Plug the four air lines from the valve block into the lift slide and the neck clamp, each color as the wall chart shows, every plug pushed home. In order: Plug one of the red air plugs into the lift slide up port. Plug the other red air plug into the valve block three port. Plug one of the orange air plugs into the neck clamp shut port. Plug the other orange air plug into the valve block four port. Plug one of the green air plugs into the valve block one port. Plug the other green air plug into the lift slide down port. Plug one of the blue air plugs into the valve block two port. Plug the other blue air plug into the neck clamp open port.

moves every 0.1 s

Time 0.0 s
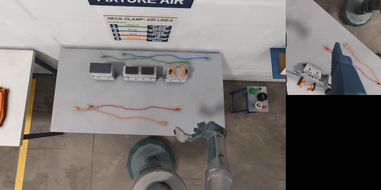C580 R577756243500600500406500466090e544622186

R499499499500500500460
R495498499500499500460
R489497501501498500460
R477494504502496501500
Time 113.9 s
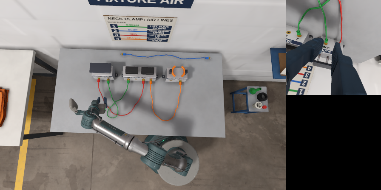C580 R428783290499584554400500499024e514723212

B493536500
B491546499
B489554499
B488560500
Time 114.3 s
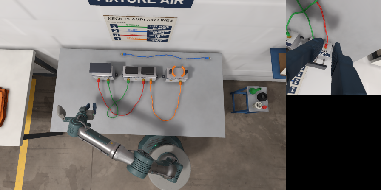C580 R410783280499584554400500499024e497723202

B487563500
B487565500
B487564500
B488561499
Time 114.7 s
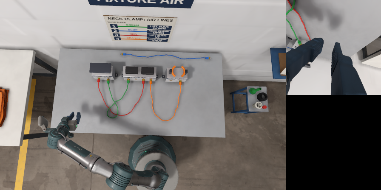C580 R385783265500584554400500499024e473723188

B489555499
B490548500
B492539500
B494529500
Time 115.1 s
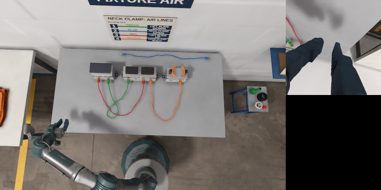C580 R368783255500584554400500499024e455723177

B497517500
hold
hold
hold
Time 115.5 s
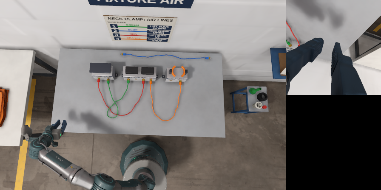C580 R367783254500584554400500499024e451723175

hold
hold
hold
hold
B501499500
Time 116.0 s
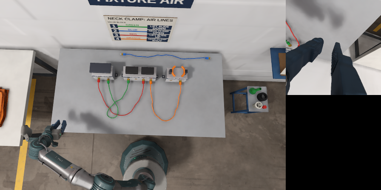C580 R366783254500584554400500499024e451723175

B503492500
B508480500
B513468500
B518458500
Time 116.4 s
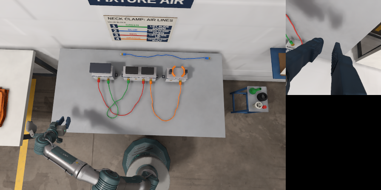C580 R372783260500584554400500499024e457723181

B521450499
B523445499
B524443500
B524443500
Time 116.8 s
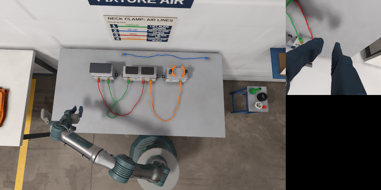C580 R394783279500584554400500499024e476723197

B522446499
B519452499
B516461500
B512472500
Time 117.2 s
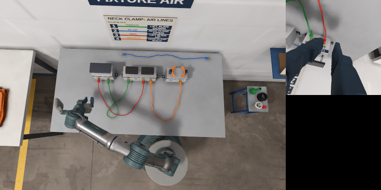C580 R409783293500584554400500499024e492723212

B507484500
hold
hold
hold
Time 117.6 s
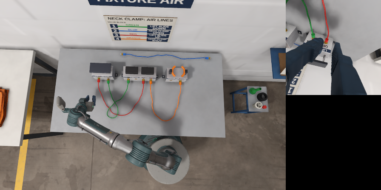C580 R411783294500584554400500499024e496723215

hold
hold
hold
hold
R505501504
